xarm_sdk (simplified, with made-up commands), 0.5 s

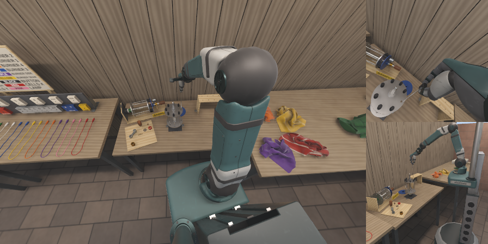R 606 4 421, 6 9 -99, 99 -16 4, 2, tips 15 33 124, 16 57 125, 7 45 64. Camera 10 154 926, 56 -15 -82, -26 -96 0
arm.set_servo_cartesian([606.1, 3.6, 420.9, 177.6, -5.8, 81.2])
arm.set_gripper_position(22)
arm.move_thumb(15.4, 33.3, 124.1)
arm.move_index(15.9, 56.7, 125.4)
arm.move_middle(6.5, 44.7, 63.8)

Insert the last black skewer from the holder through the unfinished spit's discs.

arm.set_servo_cartesian([610.6, 5.7, 401.6, 177.7, -5.9, 81.3])
arm.set_gripper_position(0)
arm.move_thumb(16.4, 45.3, 120.4)
arm.move_index(17.9, 44.1, 120.3)
arm.move_middle(6.5, 44.7, 63.6)
